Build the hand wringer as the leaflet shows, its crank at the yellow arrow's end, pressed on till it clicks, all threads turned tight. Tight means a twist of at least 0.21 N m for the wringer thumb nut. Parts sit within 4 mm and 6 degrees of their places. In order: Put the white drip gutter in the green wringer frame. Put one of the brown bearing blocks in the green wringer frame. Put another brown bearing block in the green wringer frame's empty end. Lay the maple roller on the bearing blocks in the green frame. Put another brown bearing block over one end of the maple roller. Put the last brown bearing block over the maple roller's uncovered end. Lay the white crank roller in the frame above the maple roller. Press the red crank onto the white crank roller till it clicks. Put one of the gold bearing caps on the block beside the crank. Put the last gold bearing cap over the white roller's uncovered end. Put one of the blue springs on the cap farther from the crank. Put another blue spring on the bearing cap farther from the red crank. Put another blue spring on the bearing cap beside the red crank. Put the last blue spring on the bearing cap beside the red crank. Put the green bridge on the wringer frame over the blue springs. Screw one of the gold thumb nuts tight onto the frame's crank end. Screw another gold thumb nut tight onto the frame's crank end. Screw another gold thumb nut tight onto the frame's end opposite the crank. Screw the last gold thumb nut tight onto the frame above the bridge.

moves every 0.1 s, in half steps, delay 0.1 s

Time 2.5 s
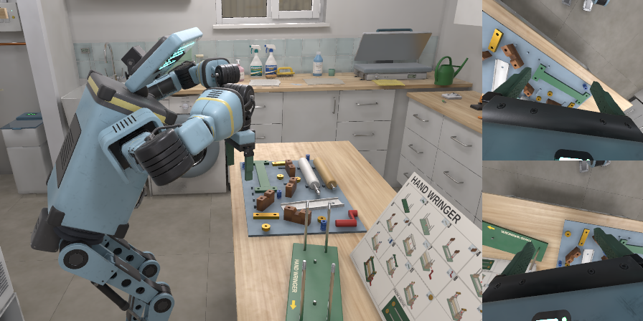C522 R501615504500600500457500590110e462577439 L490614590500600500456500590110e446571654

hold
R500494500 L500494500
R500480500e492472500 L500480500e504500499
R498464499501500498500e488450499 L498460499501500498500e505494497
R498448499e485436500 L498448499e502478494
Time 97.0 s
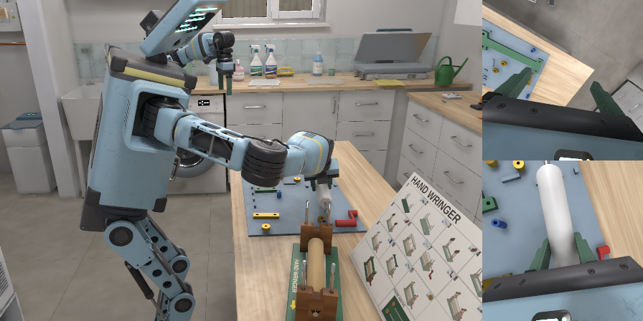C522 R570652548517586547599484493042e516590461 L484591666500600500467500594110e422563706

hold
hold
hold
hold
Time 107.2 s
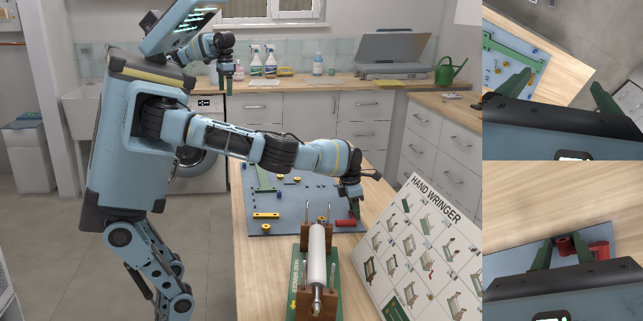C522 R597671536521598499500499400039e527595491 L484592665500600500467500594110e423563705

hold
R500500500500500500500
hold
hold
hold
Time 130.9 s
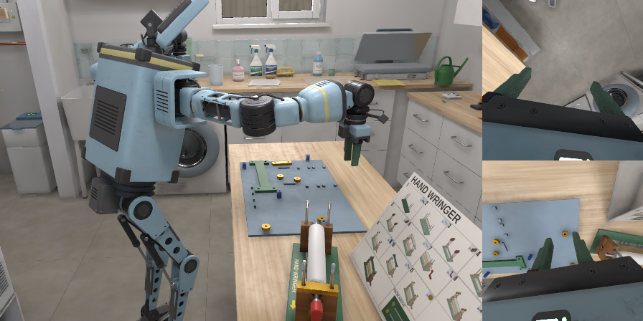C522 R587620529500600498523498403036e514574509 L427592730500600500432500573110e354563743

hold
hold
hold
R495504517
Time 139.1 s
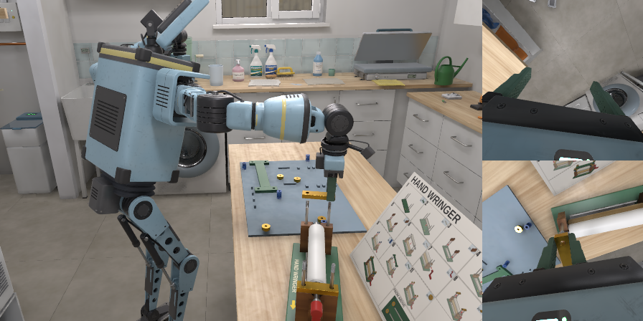C522 R562625482499600499483499402023e486567492 L427592731500600500432500573110e354563743

R500498500
hold
R502504501
R502508501
R502510501
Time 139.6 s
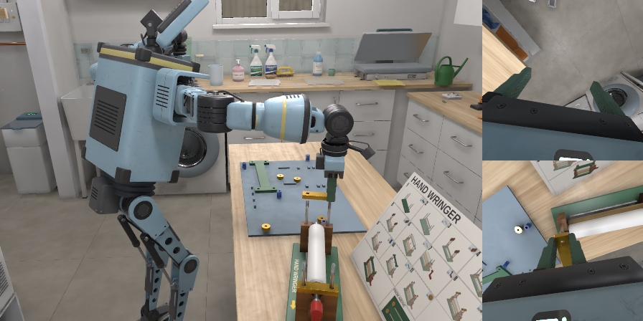C522 R562626482499600499483499402023e486567492 L427592731500600500432500573110e354563743

R500510500
R500510500
R500510500
R500510500
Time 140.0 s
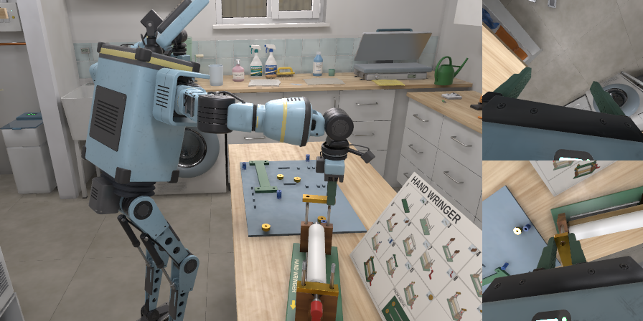C522 R562628482499600499483499402023e486568492 L427592731500600500432500573110e354563743

R500510500
R499510502
R499510502
R500510500
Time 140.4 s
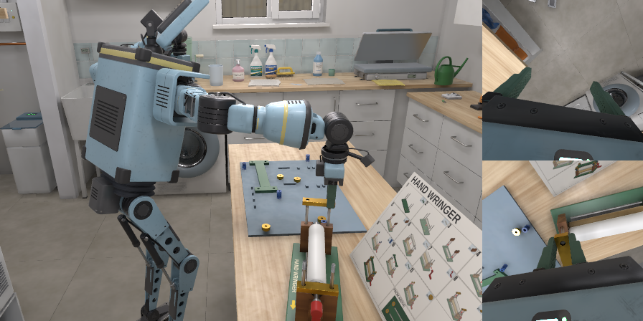C522 R562631482499600499483499402023e486568492 L427592731500600500432500573110e354563743

R500510500
R500510500
R500510500
R500510500
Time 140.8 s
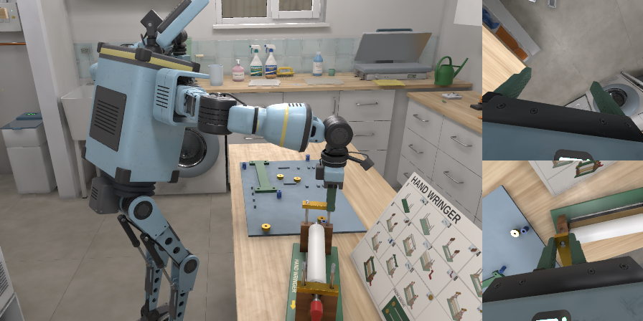C522 R563633482499600499483499402023e487569492 L427592731500600500432500573110e354563743

R500508500
R500504500
hold
hold
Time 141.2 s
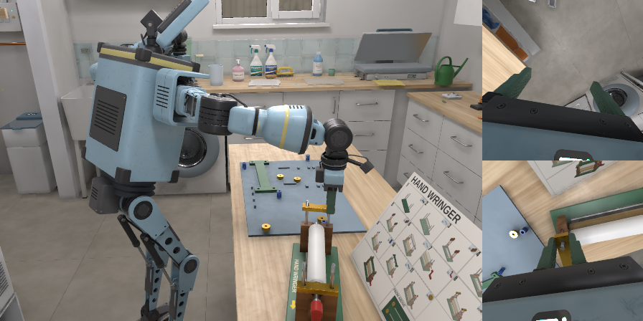C522 R563635482499600499483499402023e487569492 L427592731500600500432500573110e354563743

R499512502
R499528502e500512500
R500540500
R500544500
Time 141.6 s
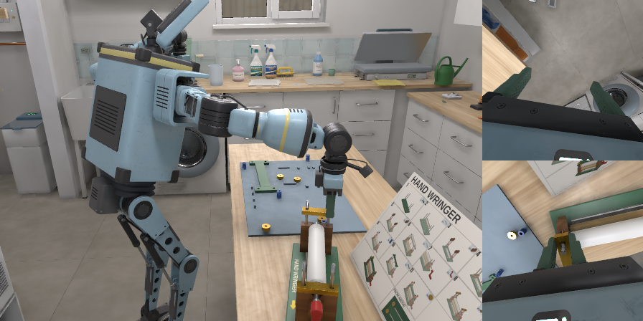C522 R562639482499600499483499402023e487570492 L427592731500600500432500573110e354563743

R500540500
R500528500
R500514500
hold
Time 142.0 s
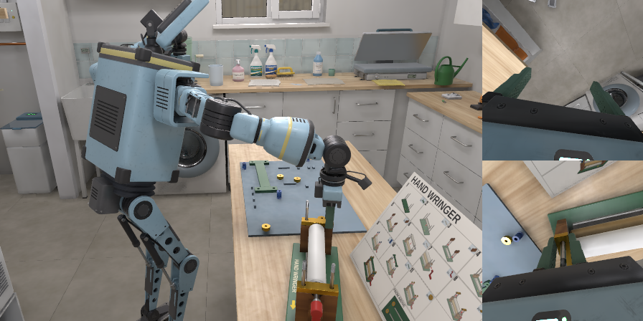C522 R563647482499600499483499402023e489572492 L427592731500600500432500573110e354563743

hold
hold
R500502500500500500513
hold
hold
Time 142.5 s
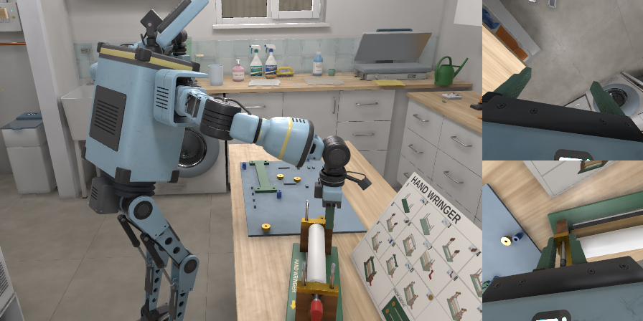C522 R563647482499600499483499402032e489572492 L426592731500600500432500573110e354563743

R500500500
R500490500
R500472500
R498450499
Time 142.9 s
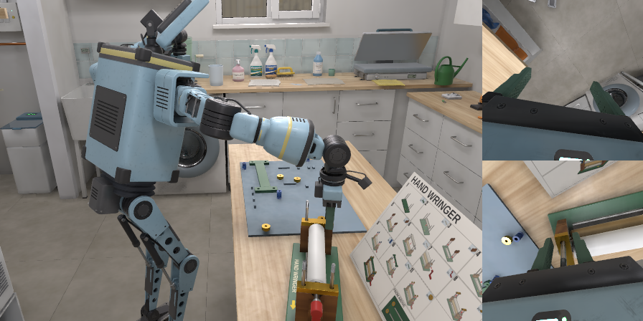C522 R563645482499600499483499402036e489572492 L427592731500600500432500573110e354563743

R498434499e486490496
R500426500e488492497
R500426500
R499440504
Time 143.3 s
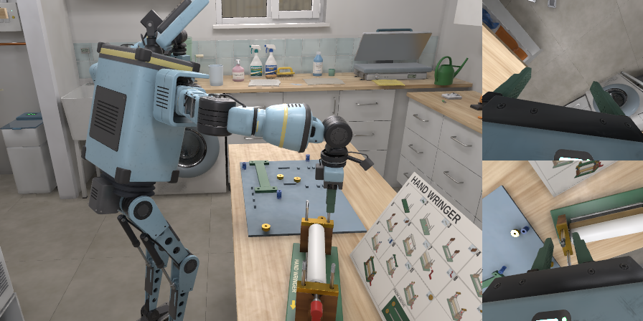C522 R563631482499600499483499402036e486569492 L426592731500600500432500573110e354563743

R501462513
R502484530
R504500553
R506512576502502501500
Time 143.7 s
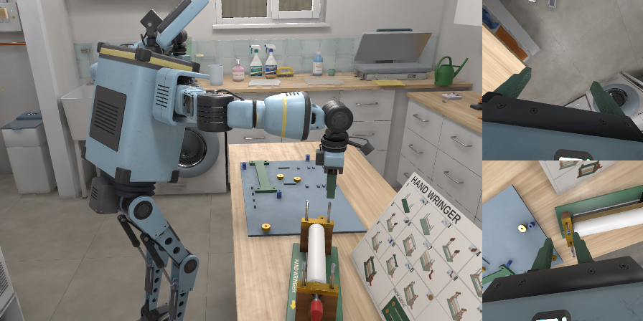C522 R563624487499600499482499402036e486567492 L427592731500600500432500573110e354563743

R509516598e514510504
R509518612500502500500
R509520619500502500500
R509520621500504500500
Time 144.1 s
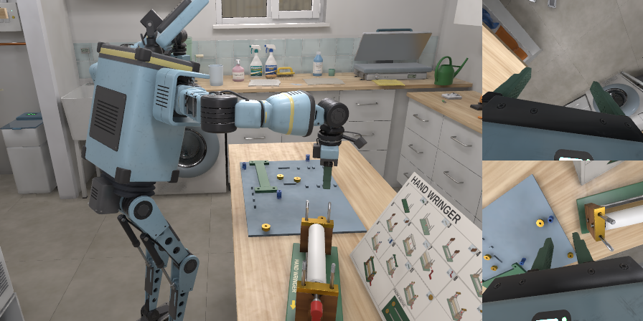C522 R564628509500600499481499402036e488568493 L427592731500600500432500573110e354563743

R510520623
R510520623502502501500
R509520621502502501500e554520529
R509520621e557524534
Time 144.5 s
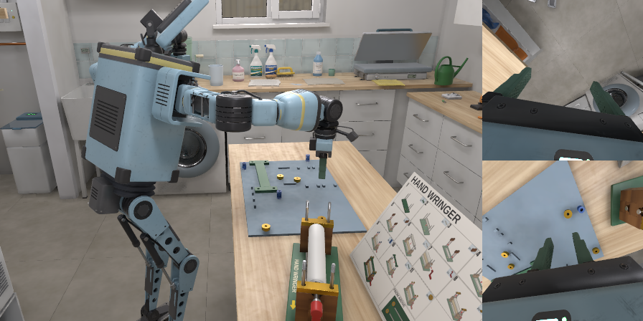C522 R566632535500600499479499402036e497569497 L427592731500600500432500573110e354563743

R510518621500502500500
R510518621500504500500
R508520622
R508520622502502501500
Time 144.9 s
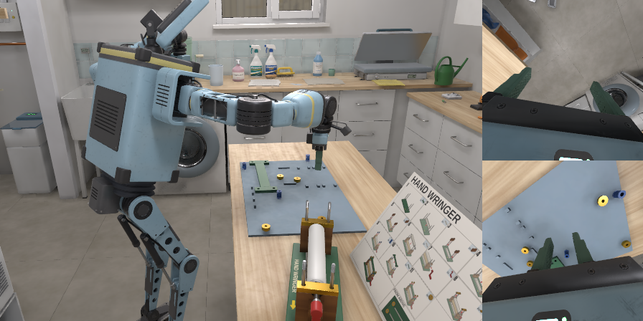C522 R568636561500600499477499403036e511574506 L427592731500600500432500573110e354563743

R509520621502502501500
R511520619500504500500
R510520621
R509518621500502500497
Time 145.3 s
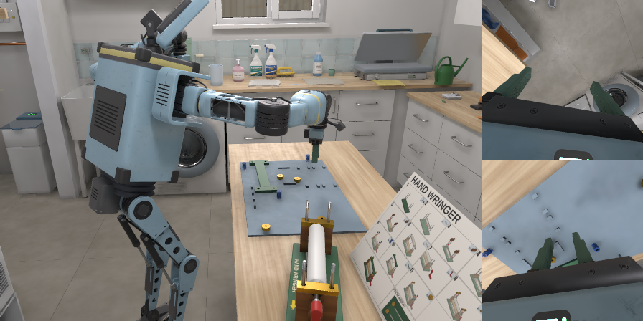C522 R570641587499600499475499403036e525579522 L427592731500600500432500573110e354563743

R508518622501502498500e546520596
R510518621501502498500e539516600
R510520621501502498500e533518606
R509520621500504500500
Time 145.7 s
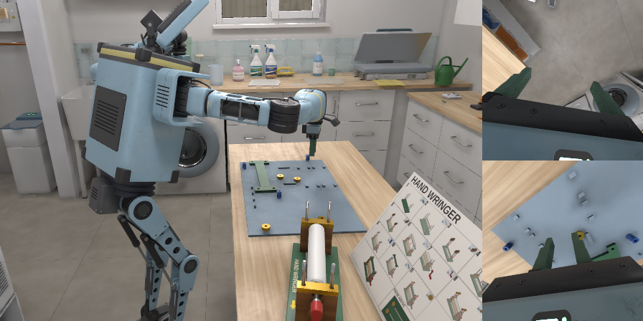C522 R572645614500600499473499404033e535584543 L427592731500600500432500573110e354563743

R509522621
R510518621501502498500
R511518619501502498500
R509518610
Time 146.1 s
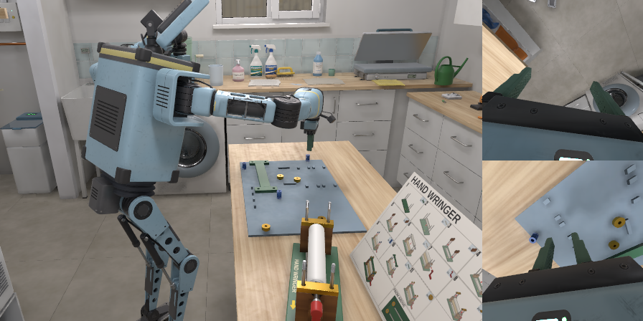C522 R574649640500600499471499404033e539588568 L427592731500600500432500573110e354563743

R508518593502502499500
R507520566
R505526535
R503524511
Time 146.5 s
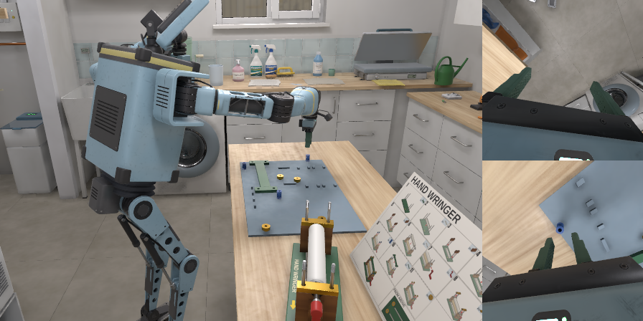C522 R575653658500600499470499405033e536590591 L427592731500600500432500573110e354563743

R501514502
hold
hold
hold
R502518499498502499500
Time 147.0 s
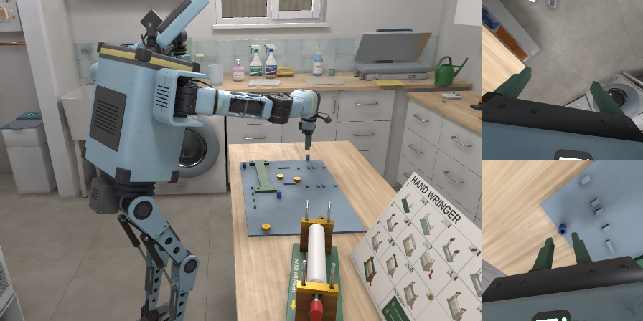C522 R575656659500600500470500405033e535592593 L427592731500600500432500573110e354563743

R502536499
R500546500
R502542501
R500538500
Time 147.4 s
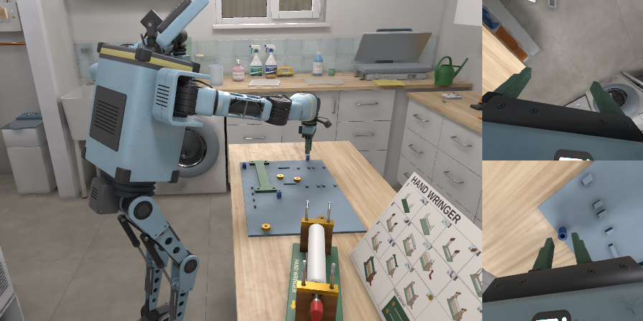C522 R575662659500600499469499405033e534595595 L427592731500600500432500573110e354563743

R500532500
R501520498
hold
hold
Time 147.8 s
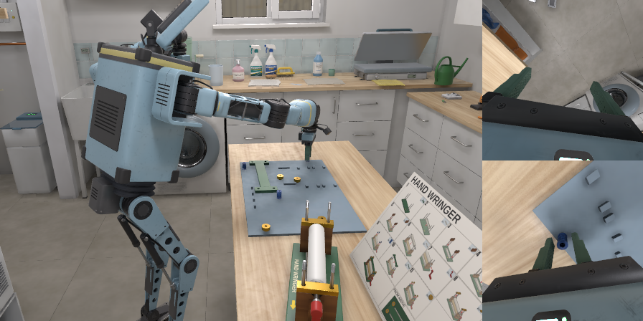C522 R575669659500600499469499405033e532598597 L427592731500600500432500573110e354563743

R500500500500500500467
hold
hold
hold
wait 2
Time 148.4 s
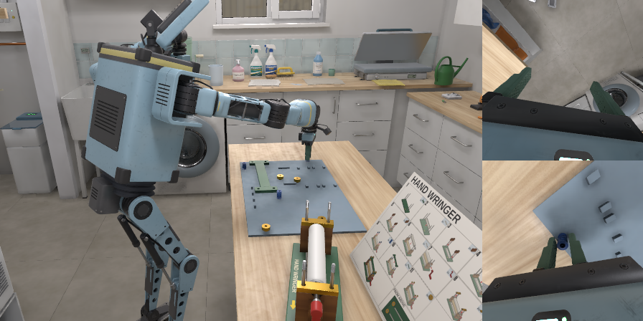C522 R575669659500600499469499405018e532598597 L427592731500600500432500573110e354563743

hold
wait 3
R500482494
R498468483500504500500
R497464458500508500500
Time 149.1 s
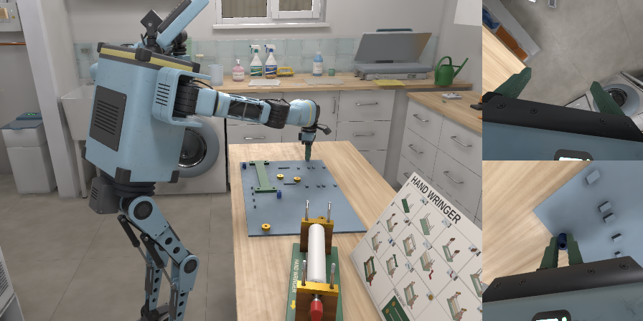C522 R575668658500600499469499405017e533597596 L427592731500600500432500573110e354563743

R492474429499514502500
R491474404499518502500
R491474388499520502500
R491470381499522502500
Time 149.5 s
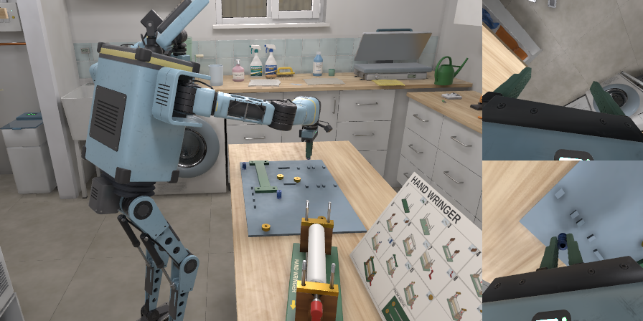C522 R574661645501600499460499408017e537594578 L427592731500600500432500573110e354563743

R490470379499524502500
R488470377499524502500
R488472377499522502500
R490470379500522500500
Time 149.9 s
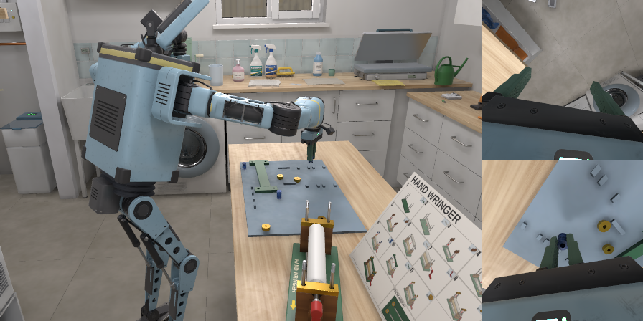C522 R572655619500600499445499416017e537590551 L427592731500600500432500573110e354563743

R490470379500524500500
R490470377499524502500
R491468381499522502500
R491468379499522502500
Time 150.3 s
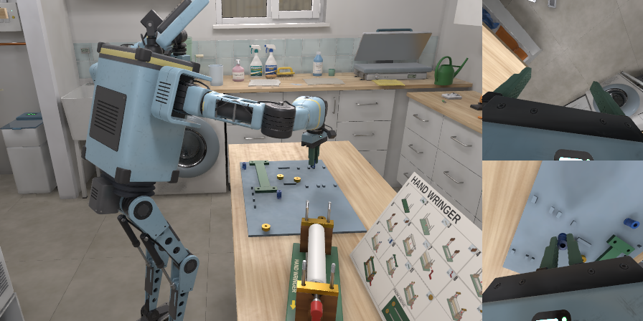C522 R570648593500600499432500427017e529584528 L427592731500600500432500573110e354563743

R489472381499524502500
R489470381500524500500
R491468379500522500500
R491470379500522500500e435474443
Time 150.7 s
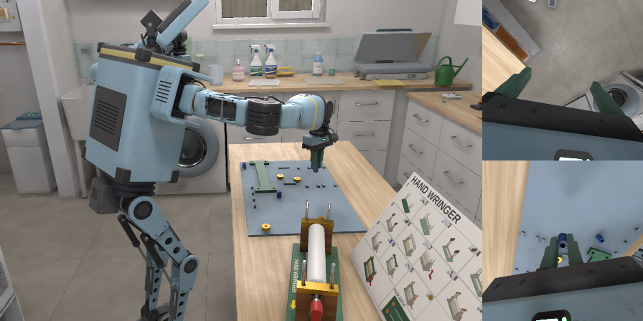C522 R568641567500600499420499440017e516575511 L427592731500600500432500573110e354563743

R491470379500524500500
R491470381500522500500
R490470379498522501500
R489470381498522501500e446482471
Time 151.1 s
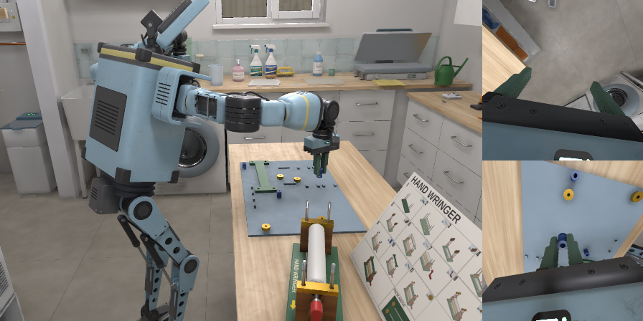C522 R566635541500600499411500454017e502570499 L427592731500600500432500573110e354564743

R491470381500524500500e449488474
R491470379500524500500e454490479
R492470378500522500500e461492483
R490472383498522499500
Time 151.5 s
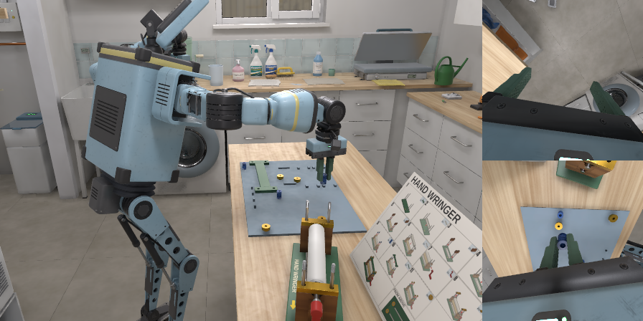C522 R564627511499600499404499472017e489566493 L427592731500600500432500573110e354564743

R491470388498522499500
R492476400498518499500
R494480417500514500500
R496496445500510500500
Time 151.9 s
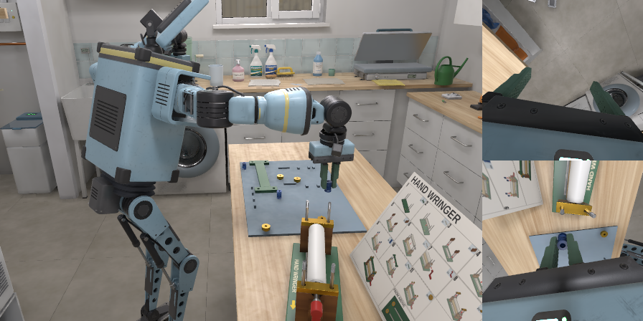C522 R562622491499600499401499486017e485564492 L427592731500600500432500573110e354563743

R498510470498506499500
R499510487
hold
hold
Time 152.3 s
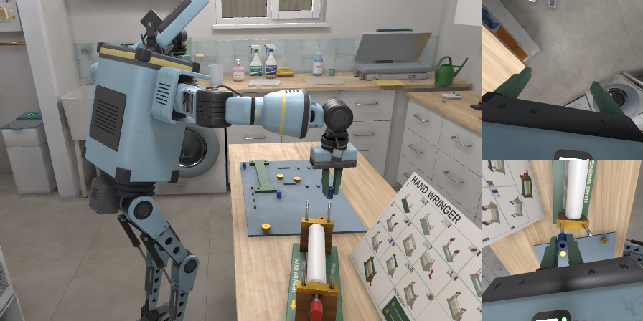C522 R562622482499600499400499491017e485564492 L427592731500600500432500573110e354563743

hold
R502502501
R502508501500502500500
R502510501
R502510501e500510500
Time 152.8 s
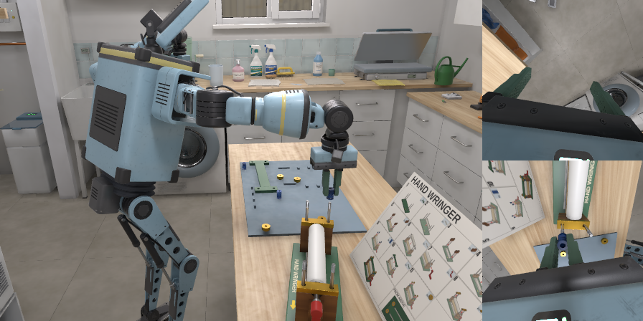C522 R562623482499600499400499491017e485564492 L427592731500600500432500573110e354563743

R500512500498500499500
R499512502
R500510500
R500510500
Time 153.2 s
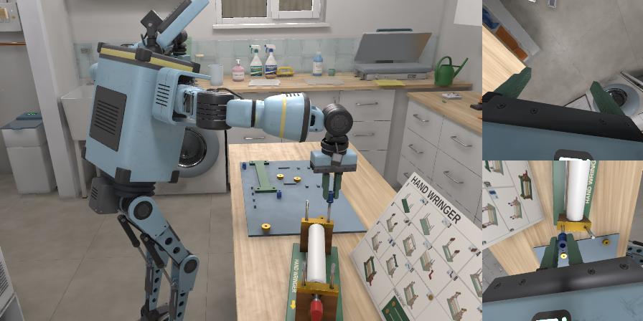C522 R562626482499600498400499491017e485566492 L427592731500600500432500573110e354563743

R500512500
R500512500
R500512500
R500510500
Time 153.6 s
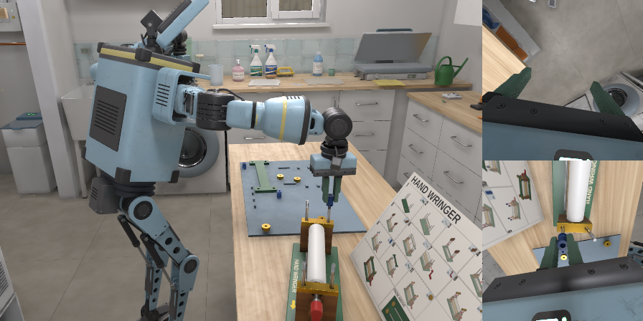C522 R562628482499600498400499491017e486566492 L427592731500600500432500573110e354563743

R500510500
R500512500
R500512500
R500512500
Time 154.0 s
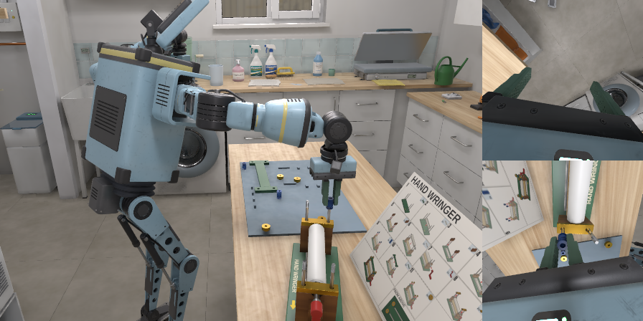C522 R562631482499600498400499491017e486566492 L427592731500600500432500573110e354563743

R500510500
hold
hold
hold
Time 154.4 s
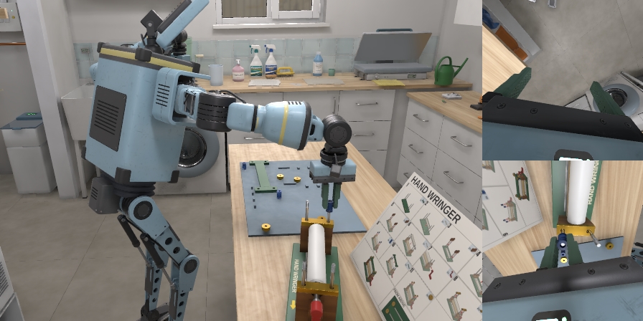C522 R562633482499600498400499491017e486567492 L427592731500600500432500573110e354563743

R500518500
R500536500
R502542501
R500536500
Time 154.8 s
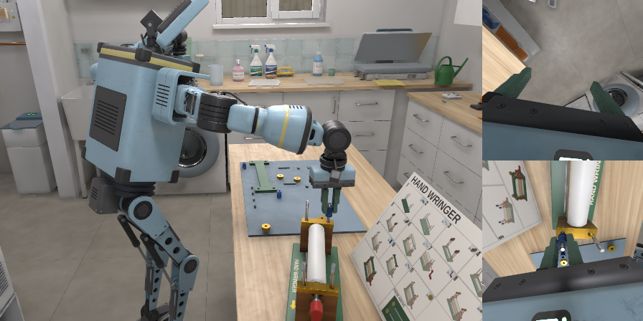C522 R562637482499600498400499491017e487567492 L427592731500600500432500573110e354563743

R500520500
R499506502
hold
hold
R500500500500500500513
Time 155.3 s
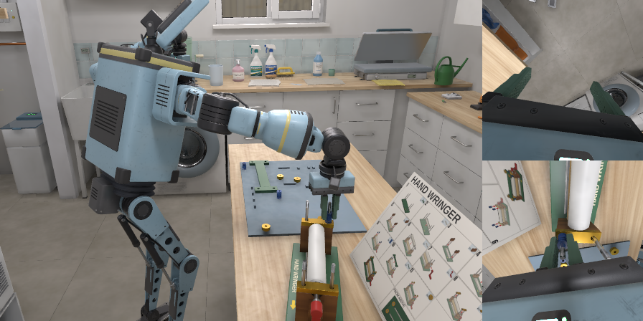C522 R562641482500600498400499491017e487568492 L427592731500600500432500573110e354563743

hold
hold
hold
R500498500
R500482500e499504498
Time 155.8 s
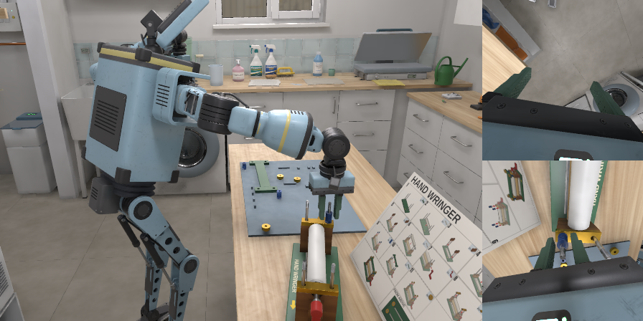C522 R562641482500600498400499491030e487568492 L427592731500600500432500573110e354563743

R500464500
R500444500
R500434500
R500438500
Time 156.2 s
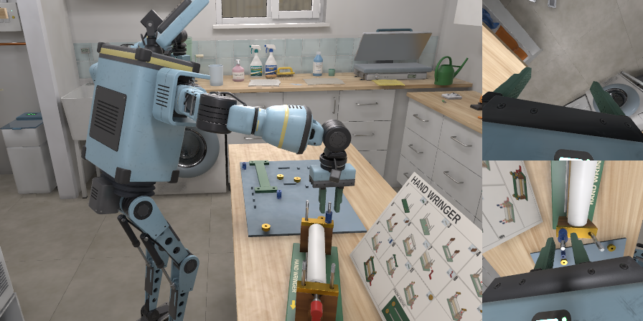C522 R562634482500600498400499491030e486567492 L427592731500600500432500573110e354563743

R499452504e498494499
R503480519502498501500
R506506537502496501500
R509524558499494502500
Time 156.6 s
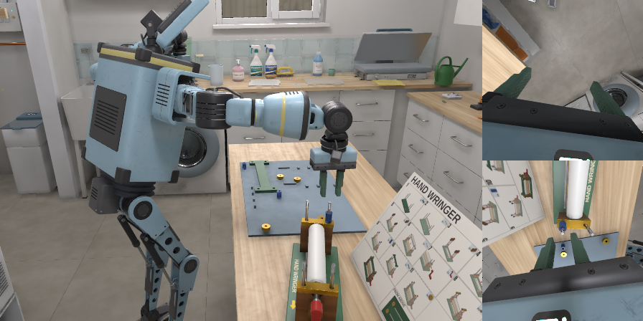C522 R562624484500600498400500491030e485565492 L426592731500600500432500573110e354563743

R512532578500492500503
R514540593502490501500
R512548601502488501500e526514509
R512566592502490501500e532522511
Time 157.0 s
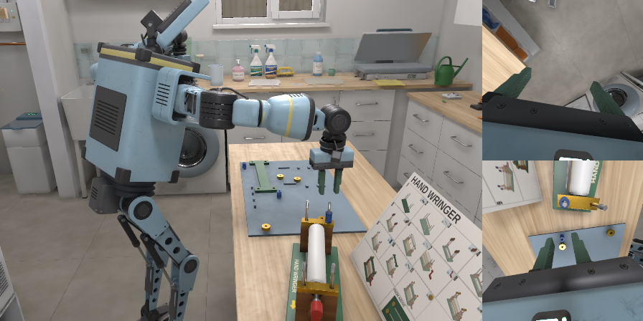C522 R565631500499600498401499485033e488566493 L427592731500600500432500573110e354563743

R512580572502492501500
R507582541
R502576517
R499558504
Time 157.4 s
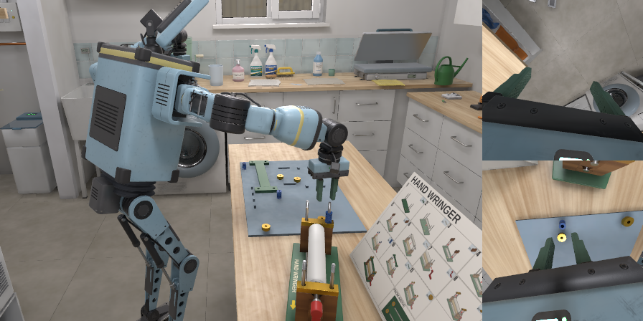C522 R567647515499600499402498479033e496569496 L427592731500600500432500573110e354563743

R500540500
R500520500
R500506500
hold
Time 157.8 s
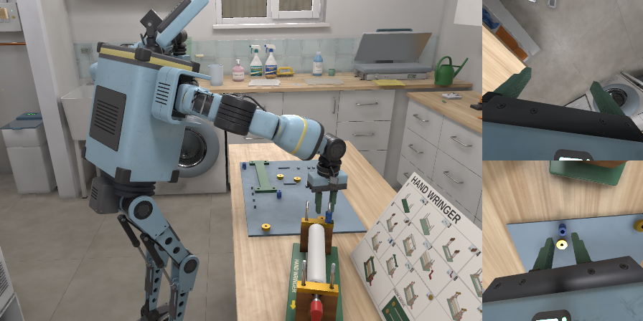C522 R566656516499600499402499479033e498570497 L427592731500600500432500573110e354563743

hold
R500518500
R500536500499498498500
R500544500
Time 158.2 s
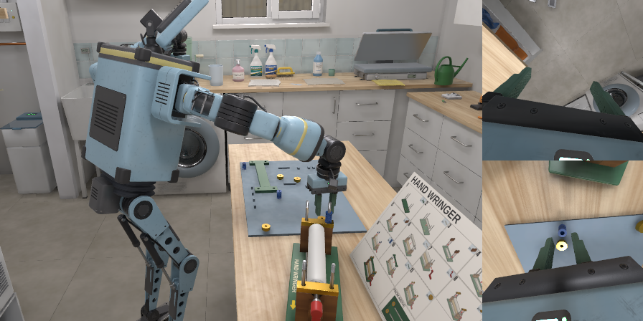C522 R566659516499600499402499479033e499571498 L426592731500600500432500573110e354563743

R501542498
R501536498
R502530501
R500518500
